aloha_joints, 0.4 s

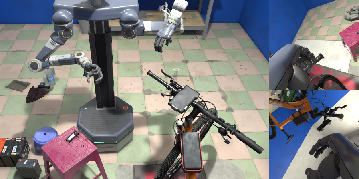R joints 60 43 -131 131 -53 -53 -10, 407 -14 981, 100 -9 1, 9 100 0, 31, tips 15 23 124, 24 70 126, 7 70 125, -10 40 66, -21 39 59. L joints 87 97 -42 87 120 -106 -26, 356 380 1181, 1 0 -100, -71 70 0, 95, tips 6 29 114, 21 -82 126, 4 -81 125, -12 -82 122, -21 -39 60. Torso joints 524. Camera 1557 160 1933, -75 5 -66, 5 100 2
[1.513, 1.694, -0.732, 1.512, 2.086, -1.846, -0.452, 0.99, 0.006, 0.029, 0.114, 0.021, -0.082, 0.126, 0.004, -0.081, 0.125, -0.012, -0.082, 0.122, -0.021, -0.039, 0.060, 1.051, 0.752, -2.287, 2.292, -0.924, -0.931, -0.178, 0.32, 0.015, 0.023, 0.124, 0.024, 0.070, 0.126, 0.007, 0.070, 0.125, -0.010, 0.040, 0.066, -0.021, 0.039, 0.059, 0.524]

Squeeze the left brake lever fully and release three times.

[1.516, 1.697, -0.727, 1.509, 2.091, -1.855, -0.449, 0.99, 0.006, 0.030, 0.113, 0.021, -0.082, 0.125, 0.004, -0.081, 0.125, -0.012, -0.082, 0.122, -0.021, -0.039, 0.059, 1.051, 0.752, -2.287, 2.292, -0.925, -0.932, -0.179, 0.33, 0.015, 0.023, 0.124, 0.024, 0.069, 0.126, 0.006, 0.070, 0.125, -0.010, 0.040, 0.066, -0.022, 0.039, 0.059, 0.524]
